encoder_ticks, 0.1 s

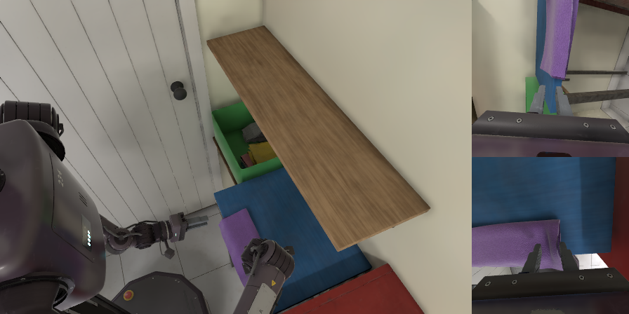R joints 42 30 -63 81 -71 -38 125, 471 -107 843, 9 10 -99, -4 -99 -10, 32. L joints -27 18 -44 90 48 11 -72, 365 124 830, 96 0 -27, -27 0 -96, 18. Torso joints 848. Base. Camera 335 -364 1800, 20 58 -79, 93 -38 -5
2525,2384,1332,2975,1236,1615,3472,32,1739,2252,1544,3075,2591,2170,1230,18,848,0,0,2048

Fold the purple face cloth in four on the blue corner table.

2532,2385,1338,2977,1211,1619,3485,53,1739,2252,1544,3075,2591,2170,1230,18,848,0,0,2048
